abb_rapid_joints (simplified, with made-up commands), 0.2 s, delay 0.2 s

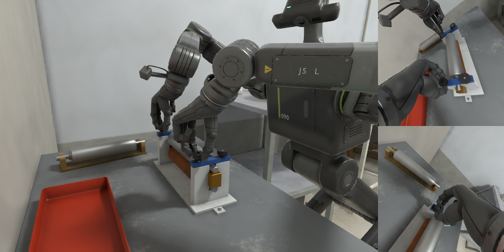R joints 133 13 -118 89 -78 104 -37, 518 -125 133, 0 0 -100, 18 -98 0, 23, tips 15 28 125, 24 65 126, 6 67 125, -10 41 66, -22 39 60. L joints 123 46 -103 99 119 -56 -23, 513 119 134, 0 0 -100, -34 94 0, 23, tips 15 -27 125, 24 -65 125, 6 -65 125, -10 -41 66, -21 -39 60. Torso joints 179. Base. Camera 738 584 340, -39 -88 -27, -92 40 0
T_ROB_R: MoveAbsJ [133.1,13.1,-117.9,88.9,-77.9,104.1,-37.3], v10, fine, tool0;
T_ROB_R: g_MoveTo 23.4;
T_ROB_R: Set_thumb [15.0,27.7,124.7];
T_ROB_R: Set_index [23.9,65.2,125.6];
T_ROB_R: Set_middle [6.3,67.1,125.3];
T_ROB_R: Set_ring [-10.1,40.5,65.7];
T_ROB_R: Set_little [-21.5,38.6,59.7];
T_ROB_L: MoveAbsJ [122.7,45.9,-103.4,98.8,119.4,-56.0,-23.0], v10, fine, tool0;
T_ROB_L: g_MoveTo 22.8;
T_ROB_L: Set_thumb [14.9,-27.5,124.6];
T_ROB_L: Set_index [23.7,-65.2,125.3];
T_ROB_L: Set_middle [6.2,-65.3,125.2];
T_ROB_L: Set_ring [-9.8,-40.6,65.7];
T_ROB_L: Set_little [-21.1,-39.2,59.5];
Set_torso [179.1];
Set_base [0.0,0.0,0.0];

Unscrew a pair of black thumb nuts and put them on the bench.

T_ROB_R: MoveAbsJ [136.2,17.9,-118.2,98.8,-85.9,95.2,-51.6], v200, fine, tool0;
T_ROB_R: g_MoveTo 6.6;
T_ROB_R: Set_thumb [15.8,35.4,122.3];
T_ROB_R: Set_index [23.0,61.1,124.3];
T_ROB_R: Set_middle [6.3,63.1,124.8];
T_ROB_R: Set_ring [-10.1,40.6,65.5];
T_ROB_R: Set_little [-21.1,39.1,59.3];
T_ROB_L: MoveAbsJ [133.0,45.4,-114.6,107.2,106.1,-47.0,9.2], v300, fine, tool0;
T_ROB_L: g_MoveTo 7.0;
T_ROB_L: Set_thumb [15.3,-33.4,122.8];
T_ROB_L: Set_index [23.2,-62.3,124.6];
T_ROB_L: Set_middle [6.2,-62.3,124.6];
T_ROB_L: Set_ring [-9.8,-40.6,64.7];
T_ROB_L: Set_little [-21.7,-39.3,59.0];
Set_base [-0.1,0.1,0.0];
